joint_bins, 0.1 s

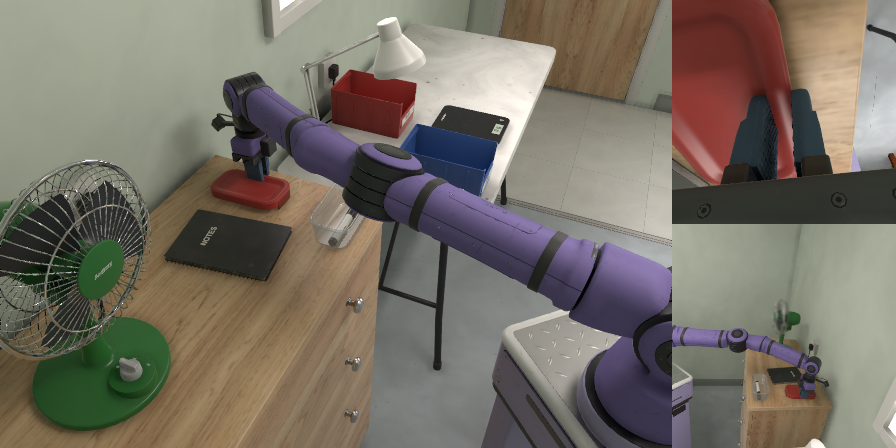R joints 49 83 -67 31 -115 -88 148, 629 -833 980, -4 5 -100, -71 -70 -1, 14. Camera 839 245 1756, -26 -71 -65, -94 34 0

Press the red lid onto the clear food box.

128 128 128 128 128 128 128 0
